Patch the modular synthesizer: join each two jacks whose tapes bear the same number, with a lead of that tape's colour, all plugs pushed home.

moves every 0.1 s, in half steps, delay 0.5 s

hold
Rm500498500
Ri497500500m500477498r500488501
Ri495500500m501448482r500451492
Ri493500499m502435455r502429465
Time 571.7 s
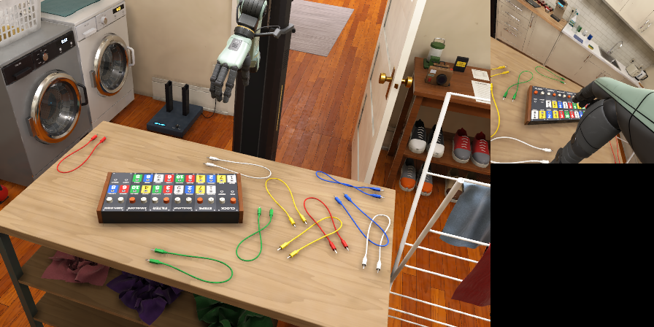C538 R500668568500600500449500414115t519487648i527625649m505626650r484626645e510677650

Rm502451449r503438437
Rm502478463r503470443
hold
Rm501498492r500500491
Ri499500500m500500494r500500498
R498508518498492501500t500503501i500497500
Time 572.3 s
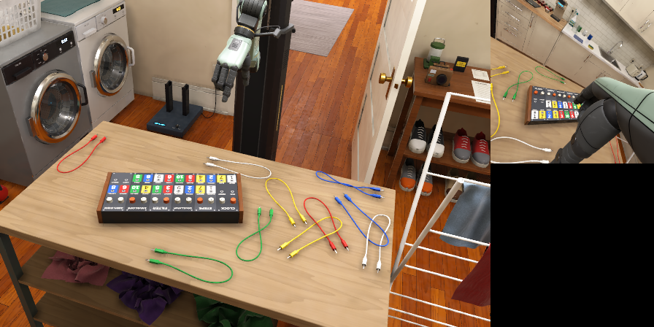C538 R500668568500600500449500414093t519487648i523624649m506574632r483578637e510677650

R497522542496480501500t500507501i500494500
R495532564495466504500t500510501i500491500
R494538578495454509500t500511501i500490500
R494540582496446510500t500511500i500490500
R496540577498444512500t500511500i500489498
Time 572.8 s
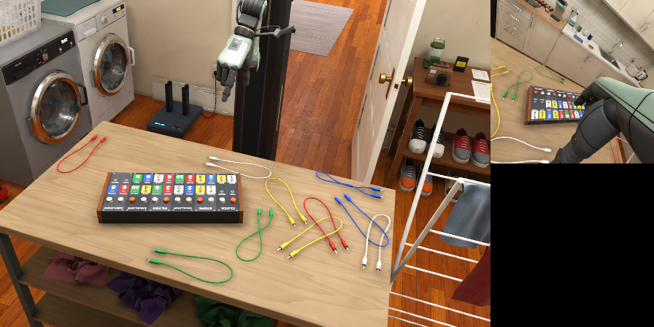C538 R500668568500600500450500413080t520487648i520620650m508552591r486548580e510677650

R496538572499444513500t500510500i500489492
R496536571500444515500t500508497i501490486
R496536571498442516500t500509491i502491483
R496536571495442515500t501510485i502491488
R496536572494444513500t502510482i502491494
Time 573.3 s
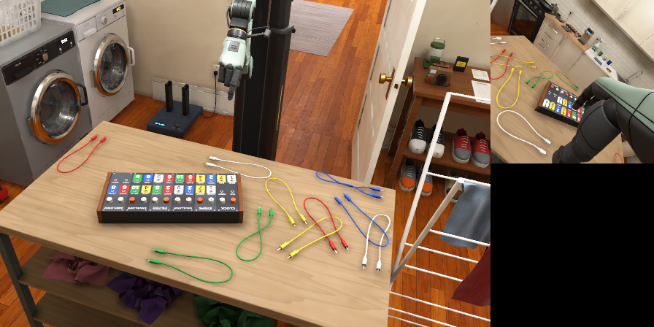C538 R499677587494600493488493401058t520502649i520606650m508553590r486548580e505693666

R495538575493444514500t502509488i502490499
R494544584490444513500t501509494i501495500
R492548594489444511500t500510498i500495500
R492546594490452506500
R491544587493464503500t500506500
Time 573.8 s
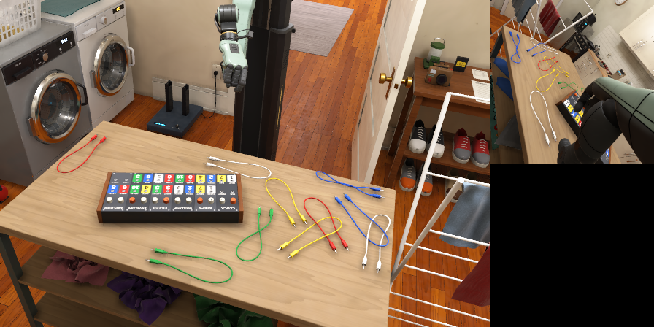C538 R497687606484597483541491409033t521518638i522588631m508553590r486548580e499704685

R495540573496476500500t500501500
R496530555497488499500t500501500
R496520534499494498500t500498499i500497499
R497508514t501505498i501493497m500500497r500500497
Rt501500500i500499500m500500499r500500499
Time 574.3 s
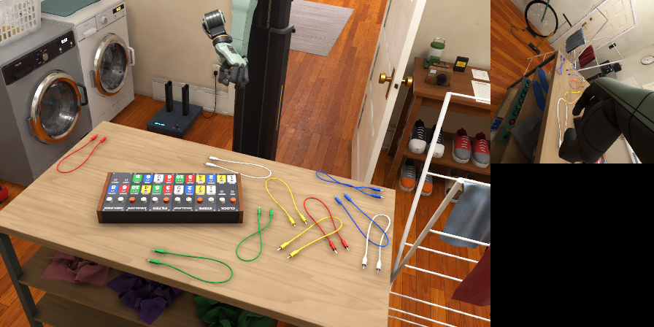C538 R496699629487593465580489441015t522532629i523580631m508553590r486548580e499713711

R499500498t500501501i500502501m500500501
Rm500500502r500500502
Rr500500501 B500500502
B500500506
B500500513
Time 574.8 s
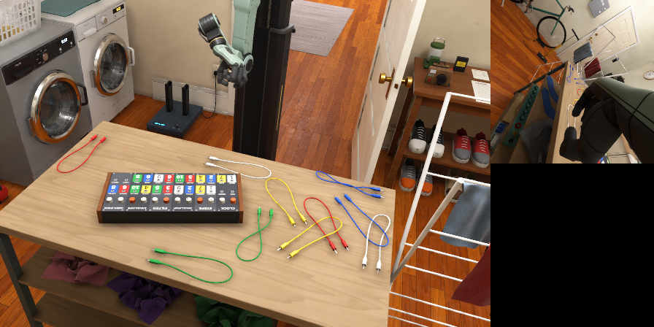C538 R495704640491592461585486449011t522534628i524575629m508553588r486548579e505714725

B500500519
B500500525
R502500499 B500500531
B500500537
B500500542
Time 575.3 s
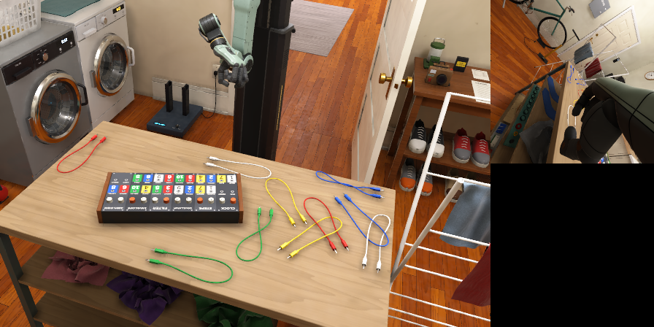C538 R496704639492592462585487449013t522534629i524579631m508553590r486548580e505714724

B500500547
B500500551
B500500555
B500500559
B500500562
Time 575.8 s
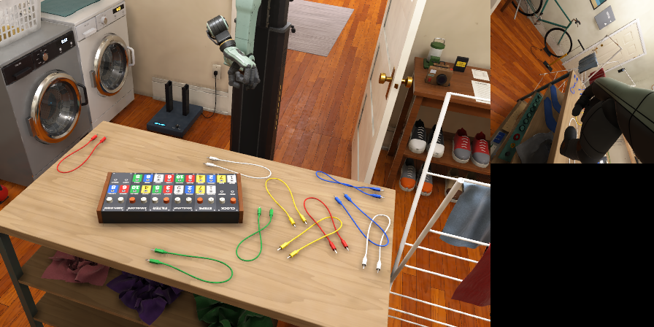C538 R509704638496592461590487460013t522534629i524579631m508553590r486548580e507714723

R503500501 B500500564
B500500566
B500500568
B500500569
B500500568
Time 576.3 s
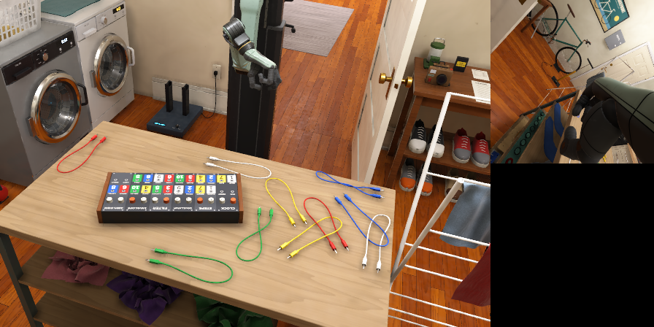C538 R532704638504592461597487479013t522534629i524579631m508553590r486548580e512714721

B500500567
B500500567
B500500566
B500500564
B500500561
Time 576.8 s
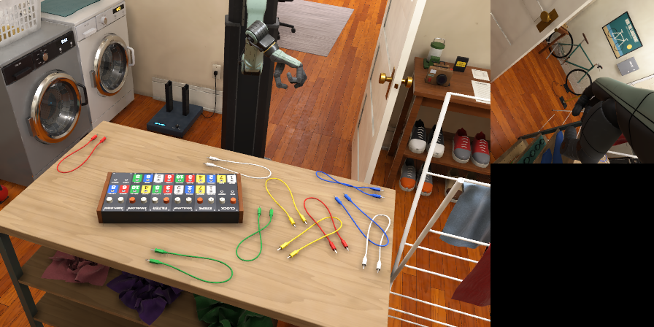C538 R559704646514592464599487505013t522534629i524579631m508553590r486548580e518714721

B500500557
B500500554
B500500550
R499500498 B500500546
B500500540
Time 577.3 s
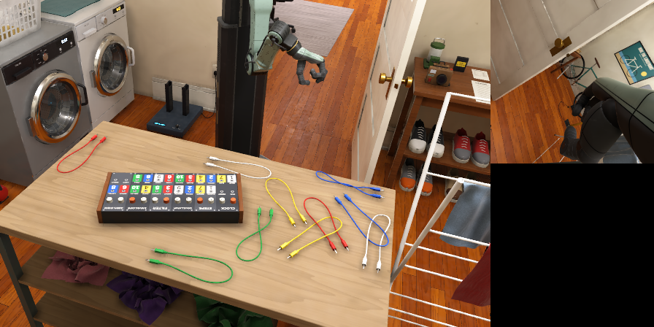C538 R583704659523592468595487529013t522534629i524579631m508553590r486548580e525714722

B500500535
B500500529
B500500524
B500500518
R497500499 B500500511
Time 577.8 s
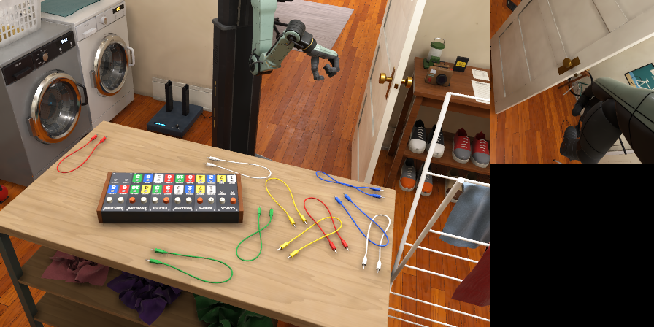C538 R598704673528592473587487547013t522534629i524579631m508553590r486548580e529714724

B500500505
B503500501
B510500500
B519500499
B528500499
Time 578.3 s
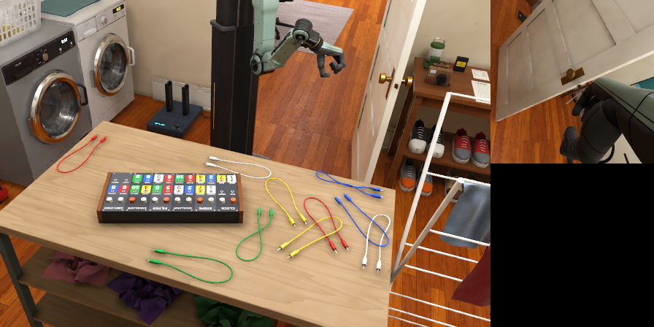C538 R605704681531592476582487555013t522534629i524579631m508553590r486548580e532714725

B536500500
B543500500
B548500500
B553500500
B557500500
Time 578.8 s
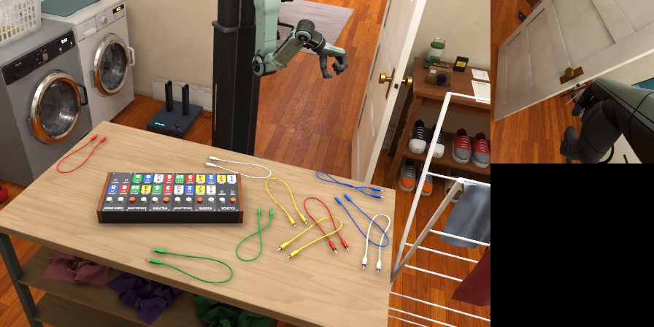C538 R608704677531592476582487556013t522534629i524579631m508553590r486548580e534714722

B560500500
B560500500
B560500500
B559500500
B557500500
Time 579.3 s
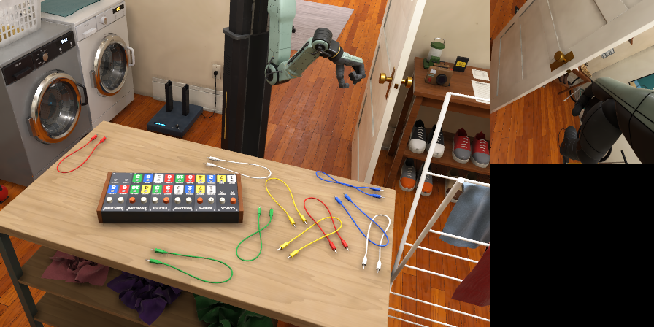C538 R623704656531592476582487556013t522534629i524579631m508553590r486548580e548714702

B554500500
B549500500
B542500500
R499498503 B535500500
B528500500
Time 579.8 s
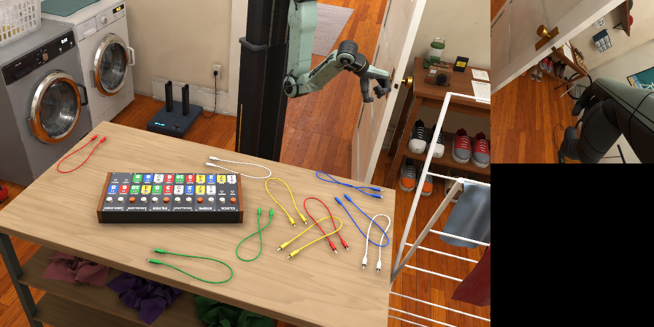C538 R642704628531592476582487556013t522534629i524579631m508553590r486548580e567714675

B520500500
B511500500
B504500499
B500500495
B499500488
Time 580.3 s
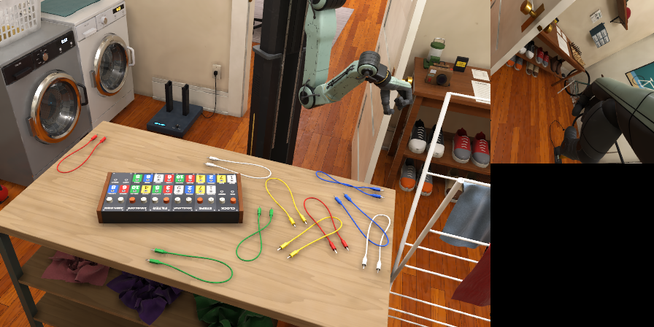C538 R656704609531592477582487556013t522534629i524579631m508553590r486548580e582714654

B500500479
B500500471
B500500465
R497500499 B500500459
B500500453
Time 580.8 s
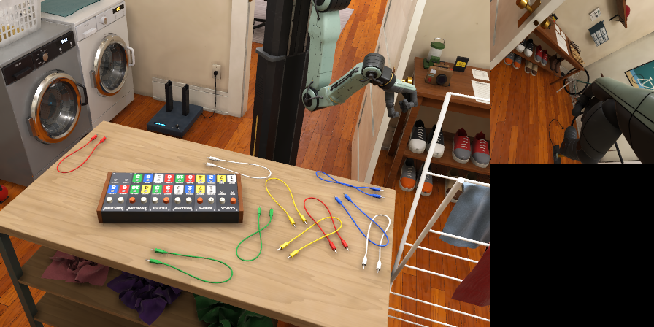C538 R657704605531592476583487555013t522534629i524579631m508553590r486548580e585714649

B500500448
B500500444
B500500440
B500500437
R500498500500502500500 B500500435
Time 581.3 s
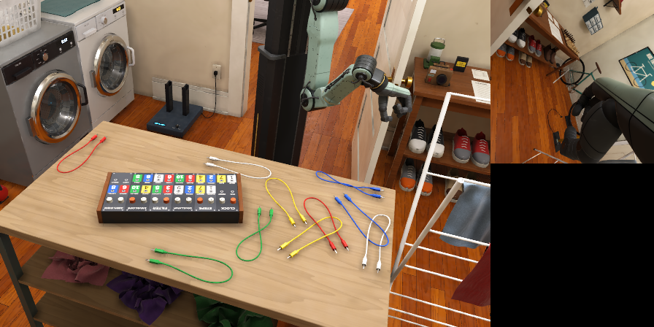C538 R648704594527592472589487544013t522534629i524579631m508553590r486548580e582714648

B500500433
R500500500 B500500433
B500500433
B500500435
B500500437
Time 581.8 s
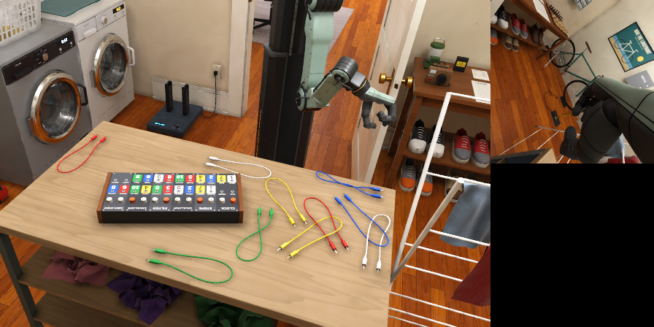C538 R629704578520592467597487522013t522534629i524579631m508553590r486548580e577714646

B500500440
B500500443
B500500447
B500500454
B500500460
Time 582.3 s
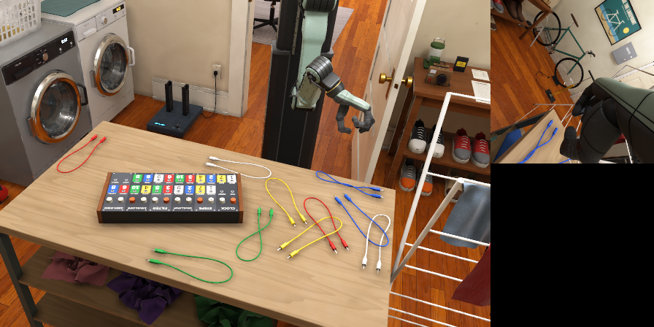C538 R604704567511592463599487497013t522534629i524579631m508553590r486548580e571714645

B500500465
B500500471
B500500479
B500500487
R503500501500498500500 B500500494
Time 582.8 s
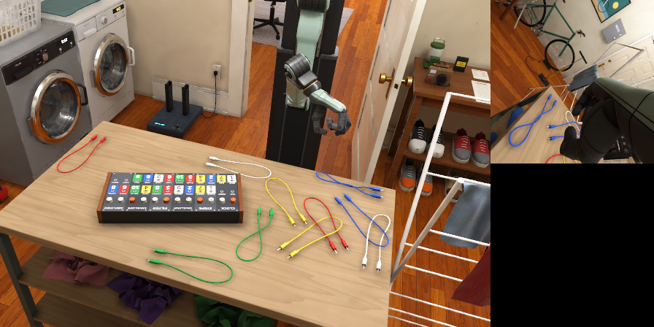C538 R582704562504592461596486477013t522534629i524579631m508553590r486548580e565714645

B506500499
B515500501
B520500501
B515500500
hold
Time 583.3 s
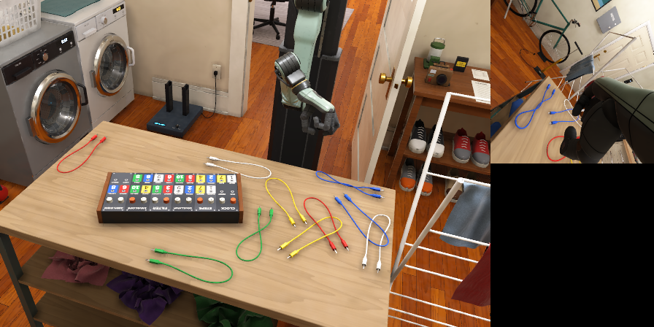C538 R573704562500592461594486469013t522534629i524579631m508553590r486548580e563714646

R503496507
hold
hold
hold
hold
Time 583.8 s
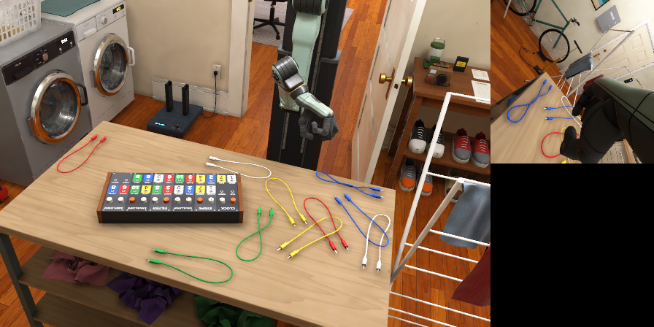C538 R571705554501592462594487469013t522534629i524579631m508553590r486548580e561714640

hold
hold
hold
hold
R511516479506494498500
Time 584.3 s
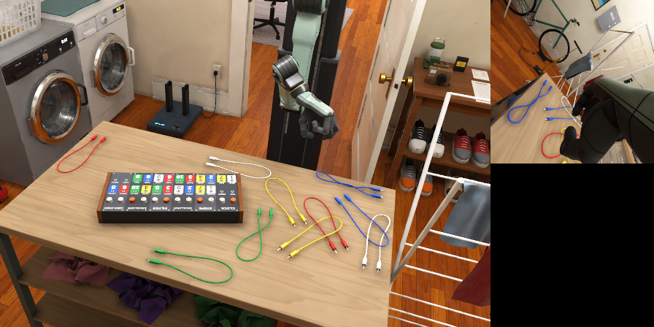C538 R571705555501592461594487469013t522534629i524579631m508553590r486548580e561714640

R524532458512488497500
R537546440517482495500
R543556429521480494500
R544558427522480496500
R543556429522482496500
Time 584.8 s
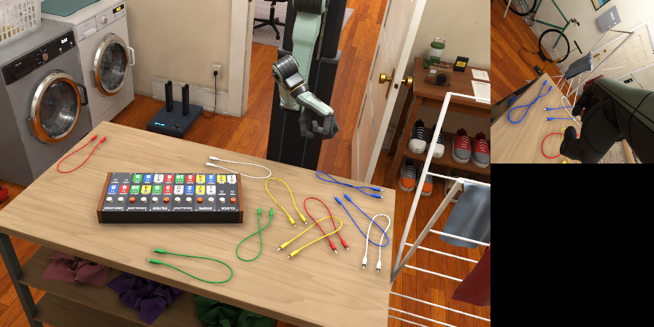C538 R572705555501592462594486470013t522534629i524579631m508553590r486548580e561714640

R541552434522484496500
R537548440523488497500
R535546441523488497500
R531550447521490498500
R526558457519492499500
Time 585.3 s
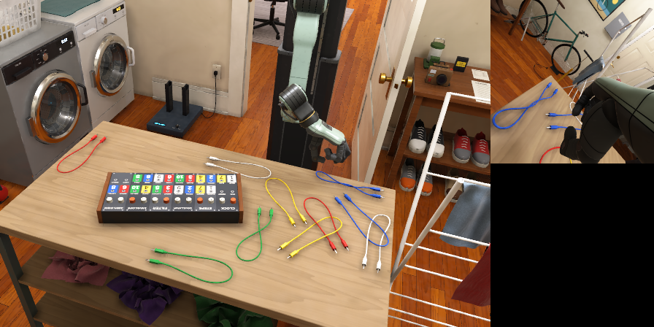C538 R583719538510598481598487484013t522534629i524579631m508553590r486548580e559712623

R516556474513496499500
R505548491
R500530500
R499510503
hold
